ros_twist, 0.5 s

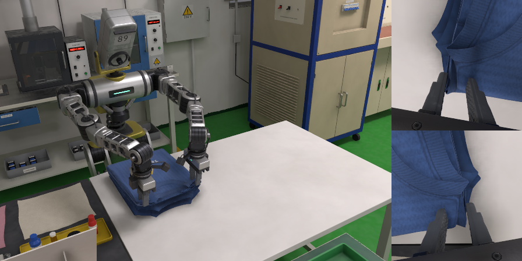R 589 -122 69, -15 0 -99, 99 4 -15, 28. L 579 101 70, -15 -1 -99, -99 -5 15, 28. Base. Camera 1625 -477 854, -79 44 -43, 50 86 -3

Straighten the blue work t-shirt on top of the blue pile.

right_twist: {linear: {x: 0.037, y: 0.002, z: 0.000}, angular: {x: 0.01, y: -0.22, z: 0.00}}
right_gripper: {position: 0.028}
left_twist: {linear: {x: 0.038, y: 0.002, z: 0.000}, angular: {x: 0.00, y: -0.21, z: 0.00}}
left_gripper: {position: 0.028}
cmd_vel: {linear: {x: 0.000, y: 0.000}, angular: {z: 0.000}}
